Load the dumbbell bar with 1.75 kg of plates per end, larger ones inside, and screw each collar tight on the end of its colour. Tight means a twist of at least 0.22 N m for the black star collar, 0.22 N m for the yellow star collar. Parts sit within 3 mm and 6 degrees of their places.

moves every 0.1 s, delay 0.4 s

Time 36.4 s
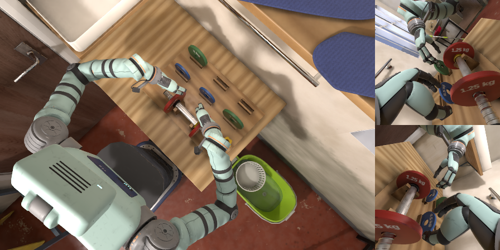C582 R516726293513596523459484590042t513512604i517567606m503567606e536727204 L488726321526595515412517543041t513487604i518433605m503433605e391717332

R505499511496515507500 L502499514495484504500
R505499511497516507500e496498514 L501499514495484503500
R504500511498516506500e495500513 L501500515495484503500
R503500511498516506500e495500512 L500501514495484502500
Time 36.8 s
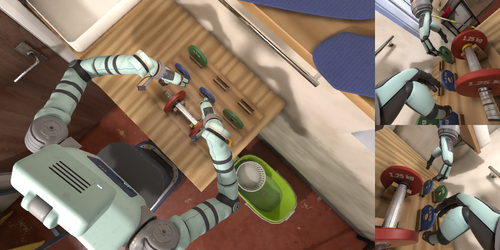C582 R518726298507599511482491598042t513512604i517567606m503567606e537722210 L489726328512598513403509520041t513487604i518433605m503433605e395713334

R503501510499516507500 L499501514495484501500
R504501510500516507500 L499501515496483501500
R504501510501516507500 L499501514496483500500
R503502510502516506500 L499501514495484499500
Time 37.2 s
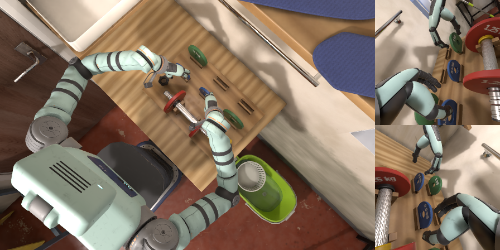C582 R521727303498600504507496600042t513512604i517567606m503567606e536721216 L490727334504600506400504495041t513487604i518433605m503433605e397710336

R503502510503516506500 L499501515495484498500
R503502510503516506500 L499501515495484498500
R503502509503516506500 L499501514495484498500
R503504508504516506500 L499504512496484497500
